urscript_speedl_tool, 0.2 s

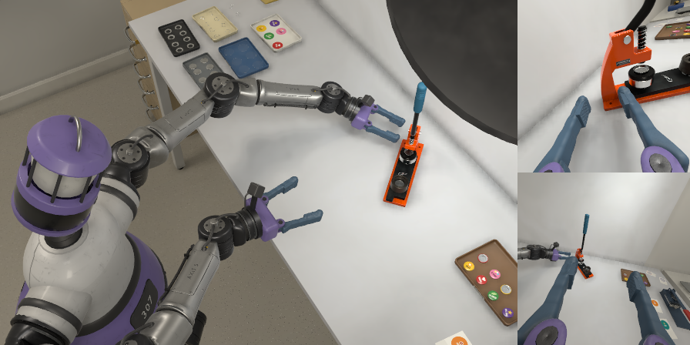R 42 1109 773, 85 13 51, 50 7 -86, 80. L 324 1377 1194, 89 29 -35, -37 0 -93, 46. Camera 1430, -4 79 61, 100 5 0

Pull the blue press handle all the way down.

speedl(in_tool([0.000, -0.001, 0.000, 0.00, 0.00, 0.00]), a=5) # right
rq_move(52) # right
speedl(in_tool([0.048, 0.001, -0.164, 0.04, 0.00, 0.00]), a=5) # left
rq_move(96) # left
